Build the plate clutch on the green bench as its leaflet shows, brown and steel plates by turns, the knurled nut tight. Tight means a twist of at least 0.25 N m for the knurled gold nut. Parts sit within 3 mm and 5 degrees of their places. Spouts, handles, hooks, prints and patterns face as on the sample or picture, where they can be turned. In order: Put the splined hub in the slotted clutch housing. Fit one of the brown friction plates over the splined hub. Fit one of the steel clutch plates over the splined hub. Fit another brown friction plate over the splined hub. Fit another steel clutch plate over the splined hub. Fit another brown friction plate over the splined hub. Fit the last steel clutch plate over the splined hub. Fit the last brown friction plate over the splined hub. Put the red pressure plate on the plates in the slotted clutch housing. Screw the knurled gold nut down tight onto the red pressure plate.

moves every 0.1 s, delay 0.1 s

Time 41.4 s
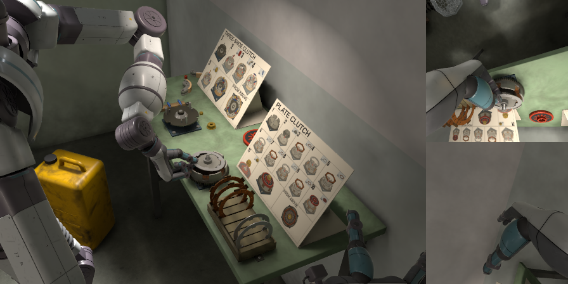C537 R578643376544489589588524459119t521486652i530630654m506630655e432701363 L484723519583529547510408538000t521450652i526436654m509444579e442644605

L500508500t508468485
L501506499
hold
hold
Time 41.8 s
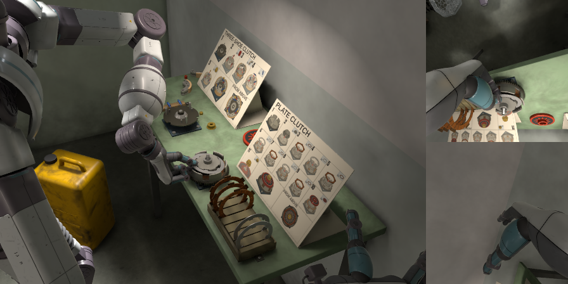C537 R578643376544489589588524459119t521486652i530630654m506630655e432701363 L483725519584529547511408538000t522451652i526436654m509444579e441645605

hold
L500500499t506475490i504523489
L498500498t502491497i501508497
L495500496t500501500i501500500
L491499495i500499500e503501497
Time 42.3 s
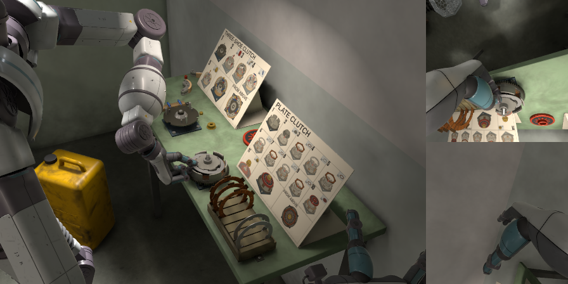C537 R578643376544489589588524459119t521486652i530630654m506630655e432701363 L483725519584529547511408538000t521452652i525436654m509444579e441646605

L486497493
L485495492499500500500t501500499i500500499
L486492490496499500500t501503500i500497500
L489489488493497499500i499495500m500501506
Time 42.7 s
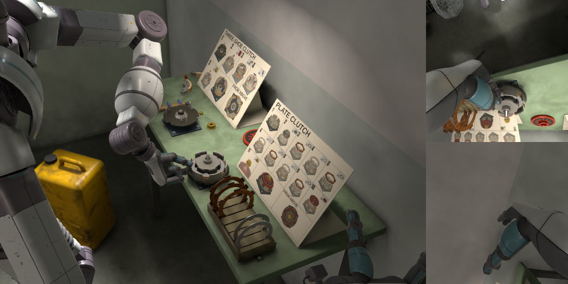C537 R577643376544489589588524459119t521486652i530630654m506630655e432701363 L478724516584530546511409540000t521453652i526434654m509444579e442647604

L496490486489495497500t500502501i499495501m500502509
L502493485485494496500i499496501m500502509
L506493484483493496500m500500506
L507493484482493496500t500501500m500499505
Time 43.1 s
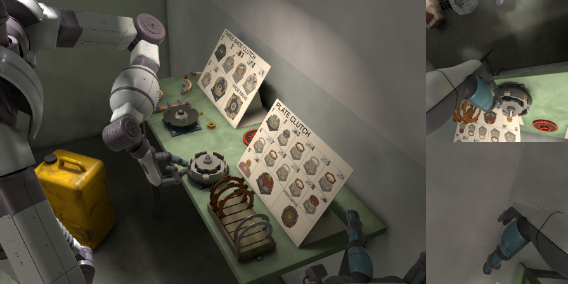C537 R578643376544489589588524459119t521486652i530630654m506630655e432701363 L476720510581535547504417556000t522456653i525428655m509447588e439651605

L508494485482494496500e489507507
L508494485482494496500
L507493484482494495500m500500501
L506494484482494495500
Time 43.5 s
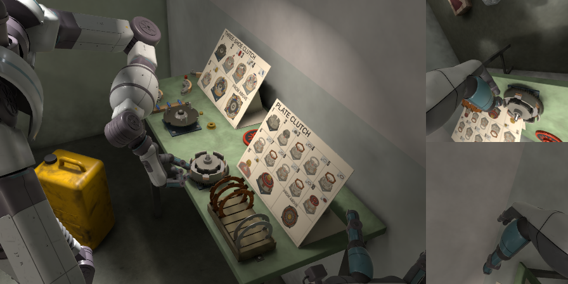C537 R578643376544489589588524459119t521486652i530630654m506630655e432701363 L479718503578543545493434575000t522456653i524428655m509446592e434655607

L507493485482494495500
L507493485482494496500
L507494485482493496500
L507494485482493495500e487515501
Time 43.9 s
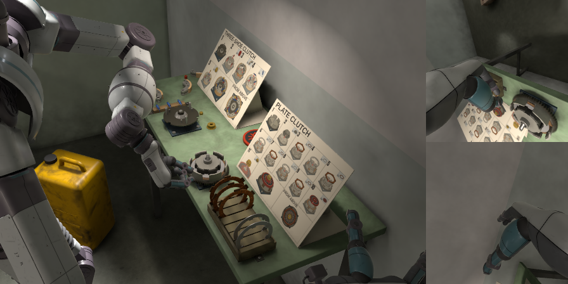C537 R577643376544489589588524459119t521486652i530630654m506630655e432701363 L482715497577550540482456588000t522456653i524428655m509446593e429662608

L507494485482494495500
L507494485482494495500
L506495485482494496500
L506494486482494495500
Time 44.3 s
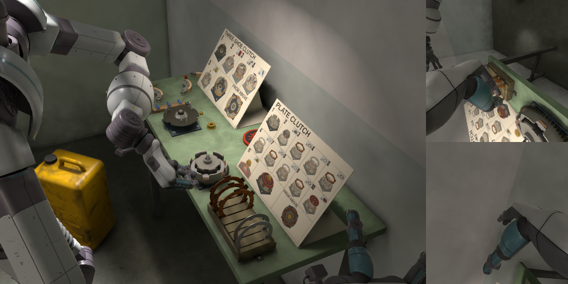C537 R578643376544489589588524459119t521486652i530630654m506630655e432701363 L485713490576555535470482594000t522456653i524428655m509446593e423669608

L507493486483493495500
L507495485483493495500e487521493
L506495485482494495500
L507495486483494495500
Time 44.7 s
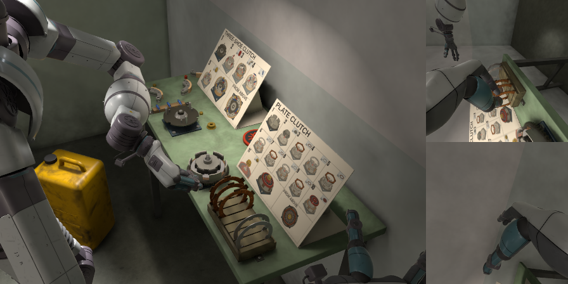C537 R577643376544489589588524459119t521486652i530630654m506630655e432701363 L488710483576559528461508592000t522456653i524428655m509446593e417678605

L511501492487495496500
L517506498491497497500
L519509504495499498500
L519510507e500497503
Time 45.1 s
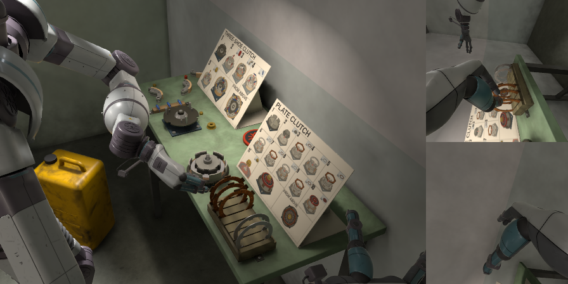C537 R577643376544489589588524459119t521486652i530630654m506630655e432701363 L493711480577560522455525586000t522456653i524428655m509446593e413683603

L515509506
L511507505500500500500
L506504503
hold
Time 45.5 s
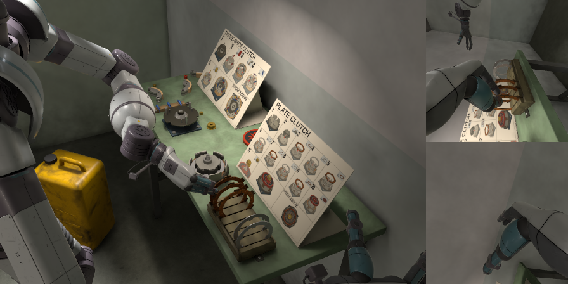C537 R578643376544489589588524459119t521486652i530630654m506630655e432701363 L499714483577560522455526586000t522456653i524428655m509446593e414682604

hold
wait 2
L500501499t500498501i500504500
L501502498t500496501i501506500
L501502498t500496500i501506500
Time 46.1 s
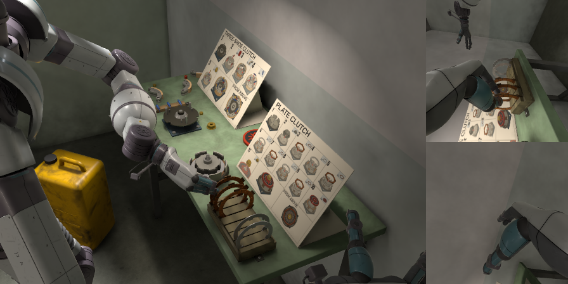C537 R578643376544489589588524459119t521486652i530630654m506630655e432701363 L499715483577560522455526586000t522456653i524430656m509446593e414682604

Lt500494500i501504500
Lt500493498i501508497
Lt502480492i503521491m500500497
Lt504469485i506532484m500501496
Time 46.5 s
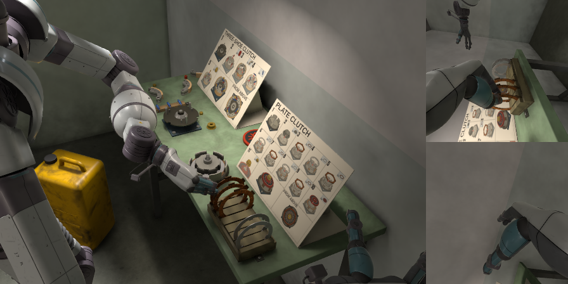C537 R578643376544489589588524459119t521486652i530630654m506630655e432701363 L500715483577560522455526586000t521452654i525434655m509446593e414682604

L500499500t505466484i507534482m500500496
L500491500i507534482m500500496
L500481500m500500496
L500474500501500500500m500500496e512487503
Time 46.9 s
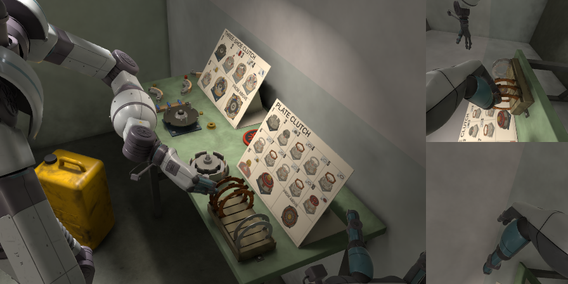C537 R578643376544489589588524459119t521486652i530630654m506630655e432701363 L500713482577560522456526586000t521451653i525435655m509446587e415681604

L500471500503501501500m500500496e517482503
L501463499507502502500e526474502
L501458500511503503500m500500496e533466501
L498466504515505504500e532463502
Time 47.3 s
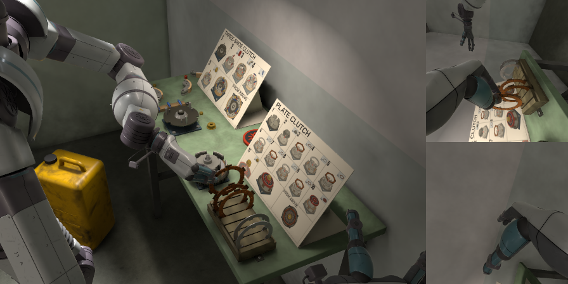C537 R577643376544489589588524459119t521486652i530630654m506630655e432701363 L499699482577560524457520588000t521451653i525435655m509446582e425671605

L495480508517506505500e526465504
L494495513517506505500m500498498e519470505
L493502515517505504500e514473505
L492507516518505504500
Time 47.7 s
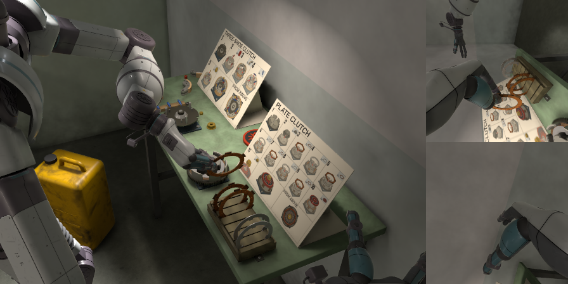C537 R578643376544489589588524459119t521486652i530630654m506630655e432701363 L498692487576557531465496593000t521451653i525435655m509444579e433658607

L492507516518506505500
L492508515517506506500
L493508515517505505500
L492508515518505505500
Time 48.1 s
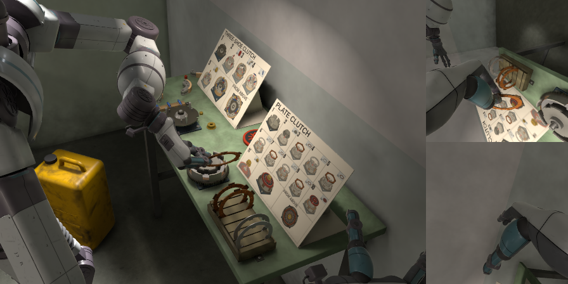C537 R578643376544489589588524459119t521486652i530630654m506630655e432701363 L494695494576553539474470592000t521451653i525435655m509444578e436650608

L492508516518505505500
L492507516517505504500
L492507515517505505500t507467484e511482497
L492507515517506505500e512482495
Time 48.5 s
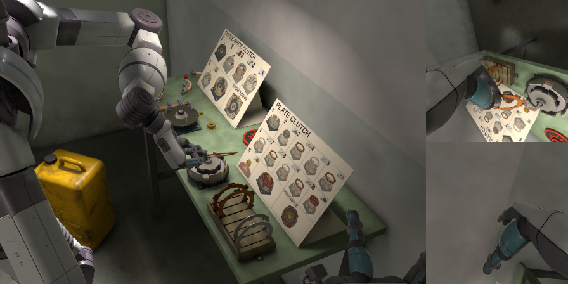C537 R578643376544489589588524459119t521486652i530630654m506630655e432701363 L491698501577546545483446583000t521451653i525435655m509444578e440643608

L493507515518506505500e511484495
L491509516518505505500e510488494
L492507516517505504500e511488493
L492508516517505504500e511490493
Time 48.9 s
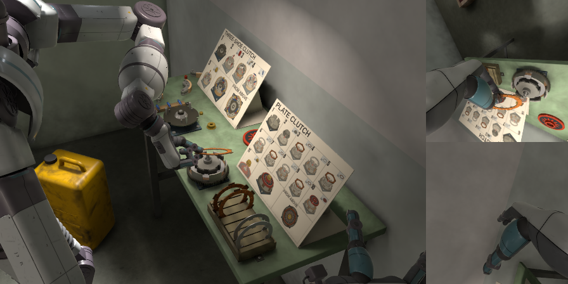C537 R578643376544489589588524459119t521486652i530630654m506630655e432701363 L488701507578538549494426567000t521450652i525435655m509444578e444637606

L492509515517505505500e511492492
L492507515518505505500e510491491
L492508515517505504500e509492491
L492511514516505504500
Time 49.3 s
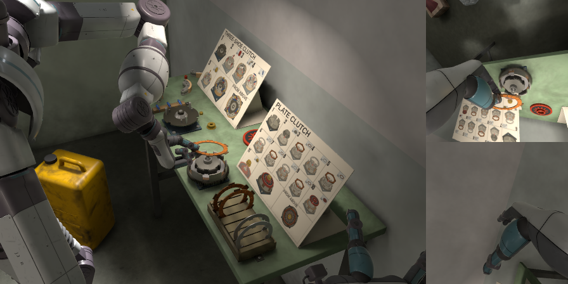C537 R578643376544489589588524459119t521486652i530630654m506630655e432701363 L484704514580530551504411546000t521450652i525435655m509444578e448633603

L493515512513504504500
L496518507508502502500
L499518503
L500512500
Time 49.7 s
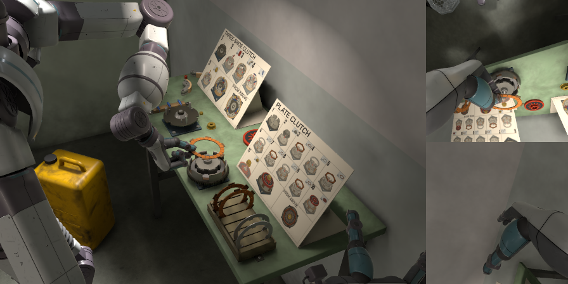C537 R578643376544489589588524459119t521486652i530630654m506630655e432701363 L482711519582525551509406532000t521450652i525435655m509444578e449635600

hold
hold
hold
hold
L501506502498501501500
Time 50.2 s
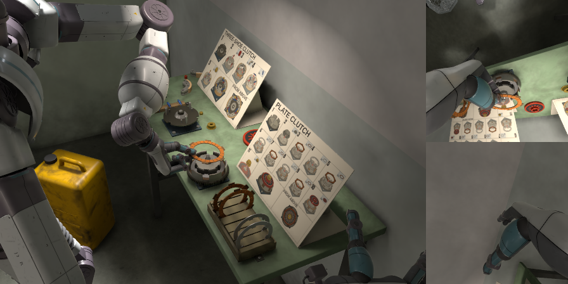C537 R577643376544489589588524459119t521486652i530630654m506630655e432701363 L482712518582525552509406532000t521450652i525435655m509444578e449636600

L501513503496501502500
L501515503495501503500
L501513502496502502500
L501510501
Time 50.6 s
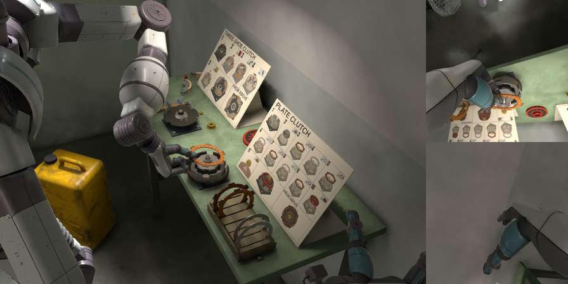C537 R578643376544489589588524459119t521486652i530630654m506630655e432701363 L483717519582530549512408537000t521450652i525435655m509444578e446637603

L500509500
L500509500
L500509500
L499509500
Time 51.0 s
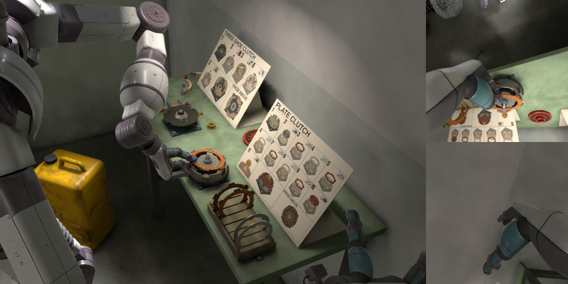C537 R578643376544489589588524459119t521486652i530630654m506630655e432701363 L483721519582531548513408537000t521450652i525435655m509444578e445639603

L499508500
L500505500
Lt508467485
hold
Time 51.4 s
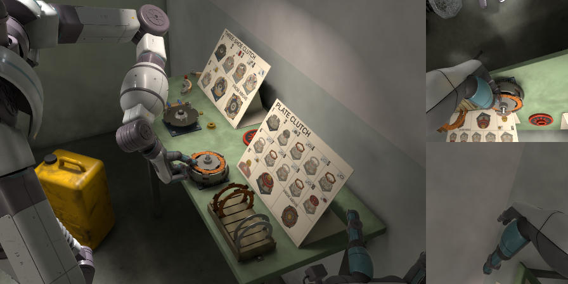C537 R578643376544489589588524459119t521486652i530630654m506630655e432701363 L483724519582531548512408537000t521450652i525435655m509444578e445641603

hold
L499500499t504483494i503518493
L497500498t499500500i500501500
L493500497t500500499i500499500e503500497
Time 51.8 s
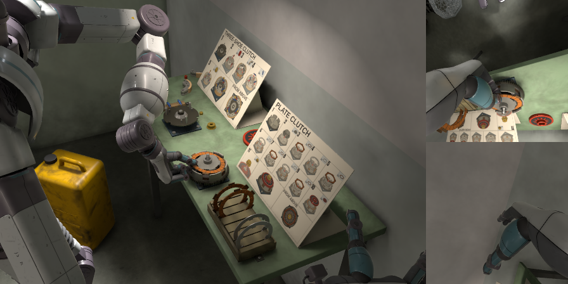C537 R578643376544489589588524459119t521486652i530630654m506630655e432701363 L483724519582531548512408537000t521452653i525434655m509444578e445641603

L490499495t500500499
L487498494t501500499i500500499
L486496493499499500500i500500499
L487493488497498499500t501503500i500496499
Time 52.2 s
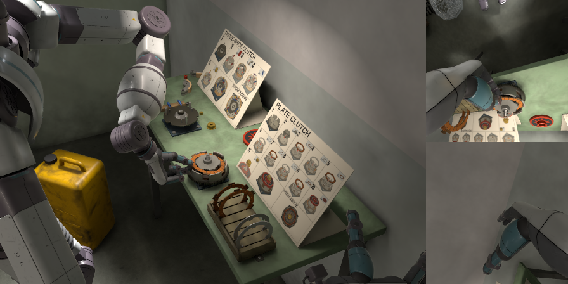C537 R577643376544489589588524459119t521486652i530630654m506630655e432701363 L478723517582531548512408538000t521453652i525433655m509444578e446642602

L491490481494498498500i499495500m500502503
L500492475489496497500t500502501m500501504
L509495471485495495500t500501501m500501509
L514497469482494494500m500499506e499514494
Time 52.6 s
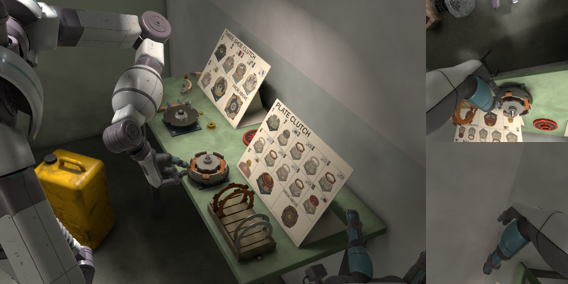C537 R577643376544489589588524459119t521486652i530630654m506630655e432701363 L477720507581534548506414551000t521456653i524428654m509445584e446647599

L515497468482495494500m500500503
L515496469482495494500m500500503
L514496469482495494500m500500503
L514496469482495493500
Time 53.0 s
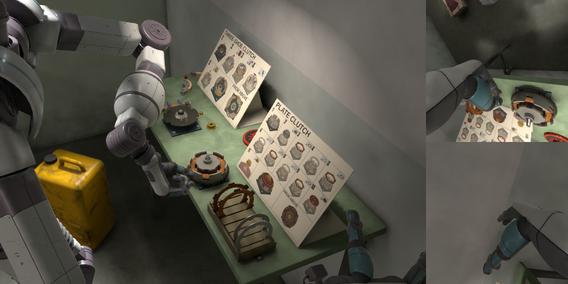C537 R578643376544489589588524459119t521486652i530630654m506630655e432701363 L483719494580540545494431572000t521456653i524428654m509445589e446654596

L515497468482495493500m500500503e497519490
L514498468482495493500m500501503e497519489
L514497468482495494500
L514497469482495494500
